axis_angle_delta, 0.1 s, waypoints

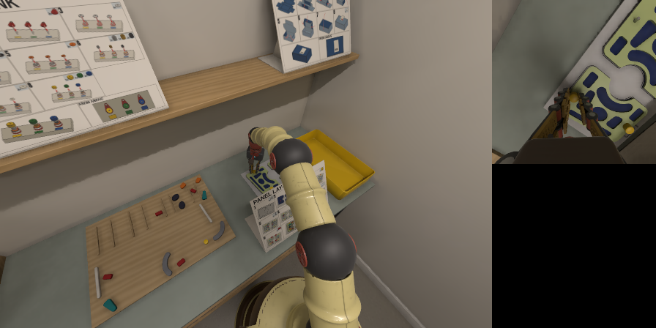R 718 288 43, 0 1 -100, -10 -100 -1, 18. Base. Camera 56 210 904, 63 12 -77, 19 -98 0

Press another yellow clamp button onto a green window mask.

position: -0.1 -0.1 -0.6; rotation: -0.42 0.91 0.01 0.2; gripper: 0.9
base: 0.1 -0.1 0.0
